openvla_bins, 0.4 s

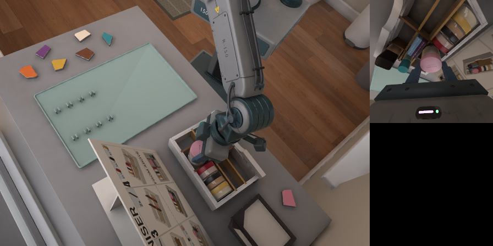R 37 68 684, -39 38 84, -19 86 -48, 53. Camera 721, 14 -45 -88

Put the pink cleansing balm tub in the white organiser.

127 132 135 128 128 128 100
